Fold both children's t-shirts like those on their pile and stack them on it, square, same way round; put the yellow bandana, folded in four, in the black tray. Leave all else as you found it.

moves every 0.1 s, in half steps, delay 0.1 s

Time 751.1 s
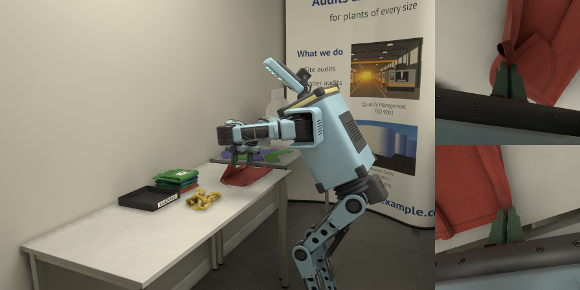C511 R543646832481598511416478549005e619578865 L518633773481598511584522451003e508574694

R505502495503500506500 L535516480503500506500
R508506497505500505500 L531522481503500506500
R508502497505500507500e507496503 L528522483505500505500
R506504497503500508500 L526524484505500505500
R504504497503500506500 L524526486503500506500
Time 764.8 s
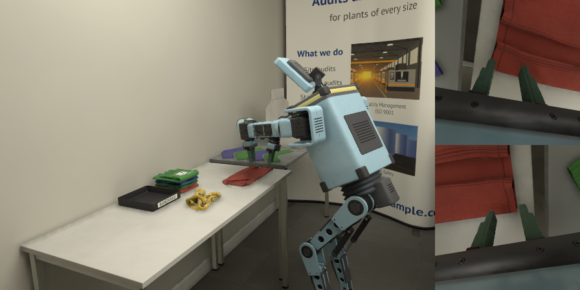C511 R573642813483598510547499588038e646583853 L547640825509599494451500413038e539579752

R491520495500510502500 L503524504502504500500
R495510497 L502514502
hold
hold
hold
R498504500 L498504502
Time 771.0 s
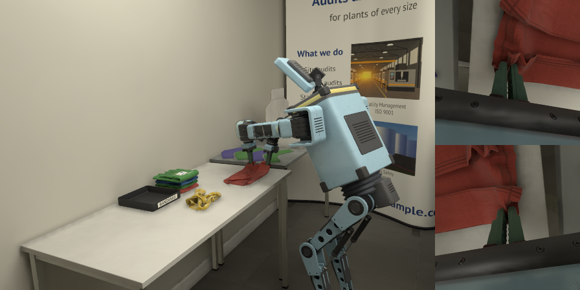C511 R570640810482598511551500586005e641582850 L545639823509599495449500414004e536579750

R487458480 L487458480e477474482
R489468482 L489468482e481476483
R492476485 L492476485
R495488493 L495488493
L498496498
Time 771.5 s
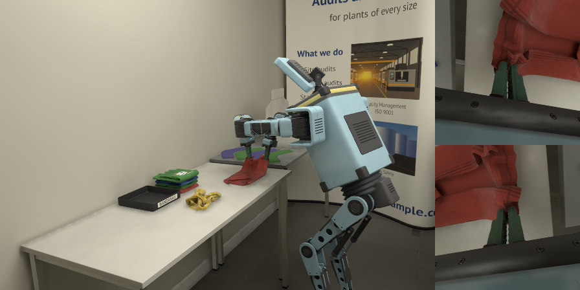C511 R567632805482598511551500586005e637579848 L542631819509599495449500414004e531574746

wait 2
L500500500
hold
R500496498 L500496498
R497488492 L497488492
R492480485 L492480487
R489476482 L487478482
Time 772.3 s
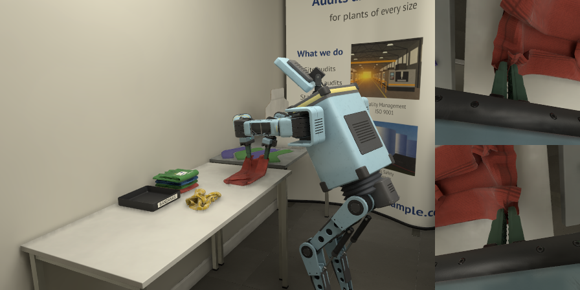C511 R566630804482598511551500586005e635578847 L542629818509599495449500414004e530573744

R487476480 L484478478
R486478476 L486478476
R486482474 L486482476
R486488478 L486486478
R490492485 L489490484
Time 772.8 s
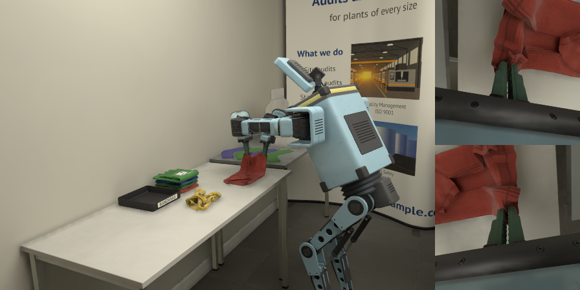C511 R563625798482598511551500586005e630575843 L538624812509599495449500414004e525571738

R495496493 L495496493
hold
hold
hold
B500501500
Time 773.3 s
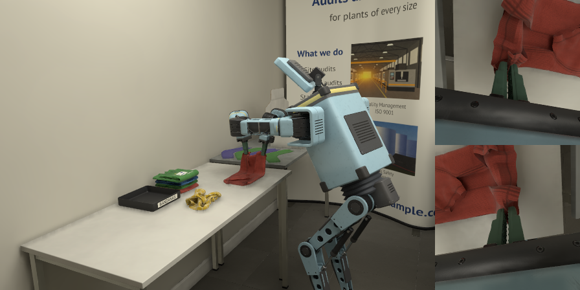C511 R562624797482598511551500586005e629575843 L537623811509599495449500414004e524571737

B499506500
B497513500
B495520500
B493525500
B492530500
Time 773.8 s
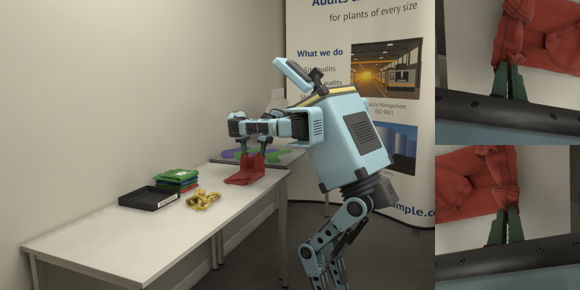C511 R558624790482598510551500586005e625575836 L533623804509599495449500414004e520571731

B492533501
B492534501
B491534500
B491532500
B493529500
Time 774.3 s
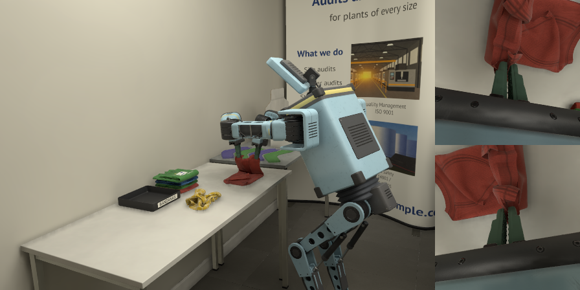C511 R548624774482598511551500586005e615575820 L523623788510599495449500414004e511571715

B494524500
B495519500
B497512500
B499505500
hold
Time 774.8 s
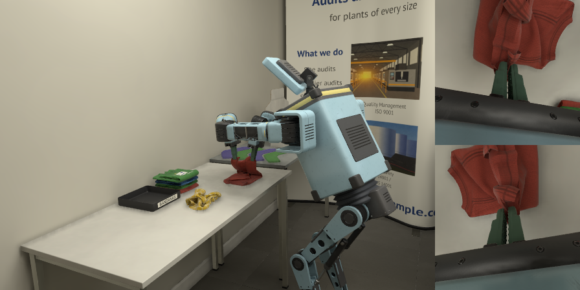C511 R543624766482598511551500586005e610575812 L519623780510599495449501414004e506571707

hold
L500500500
hold
hold
hold
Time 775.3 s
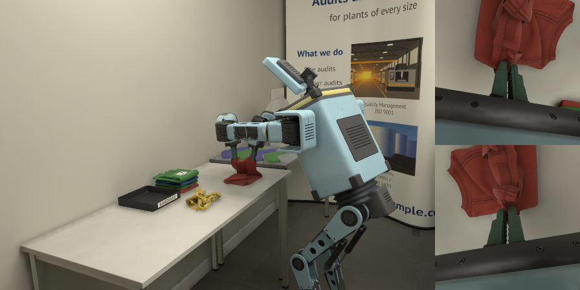C511 R544624766482598511551500586005e611575812 L519623780509599495449500414004e506571707

hold
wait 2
R497504494504500497500 L497504494504500497500
R494510487508500497500 L494510487508500497500
R491518479511502494500 L488518478511500494500
R488524476513502492500 L488522474513498492500
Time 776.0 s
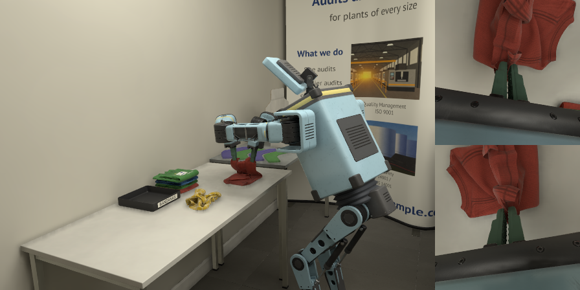C511 R542626764484598515551495586005e607575809 L518625778512599500449506414004e503573702

R487528472515502492500 L488528474515498490500
R488530474517502491500 L486528476516498489500
R488532478517502491500 L486532476517500491500
R489534480516502489500 L488534478517500491500
R489538480516502489500 L489536482516498489500
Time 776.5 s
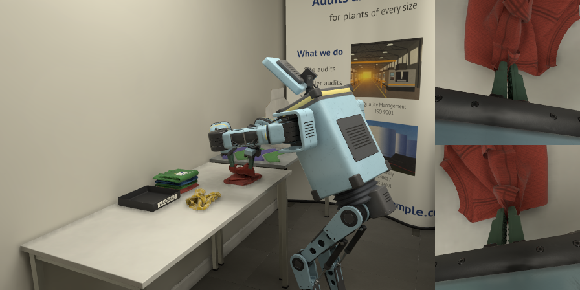C511 R539634757494595530551478583005e596577796 L514633771520597514452523416004e498580687

R487538482515502492500 L489538484515498490500
R490536485513502494500 L492538485513500492500
R492536487511502494500 L494536487513500494500
R494530491509500494500 L494530491509500494500e498514474
R497520494508500497500 L497520494505498495500
